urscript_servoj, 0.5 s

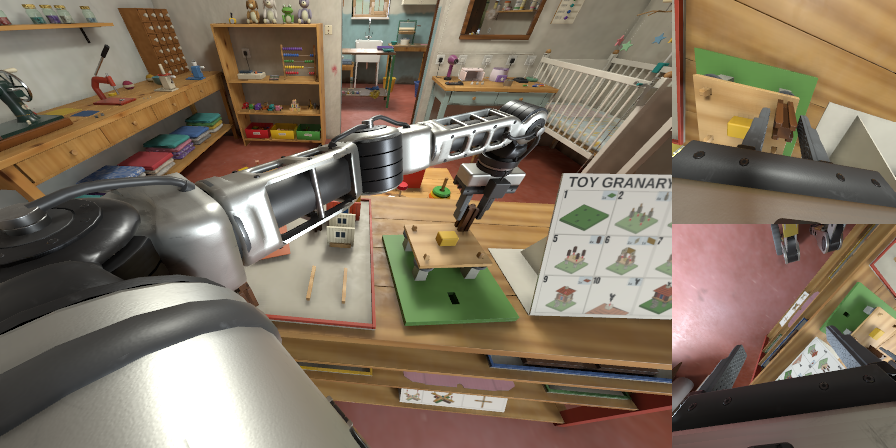R joints 152 47 -119 108 -47 98 -127, 343 -212 385, 0 0 -100, 0 100 0, 110. L joints 84 4 -73 33 -108 94 73, 612 106 136, 0 1 -100, 72 -70 0, 38. Torso joints 382. Base. Head 43 43. Camera 101 57 481, 53 50 -68, 69 -73 0
servoj([2.6460, 0.8253, -2.0744, 1.8809, -0.8264, 1.7097, -2.2180]) # right
rq_move(0) # right
servoj([1.4678, 0.0631, -1.2745, 0.5724, -1.8783, 1.6371, 1.2815]) # left
rq_move(166) # left
set_torso([0.382])
set_base([0.000, 0.000, 0.0000])
set_head([0.7556, 0.7496])

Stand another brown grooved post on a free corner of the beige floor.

servoj([1.4975, 0.0739, -1.2669, 0.5925, -1.8671, 1.6705, 1.2907]) # left
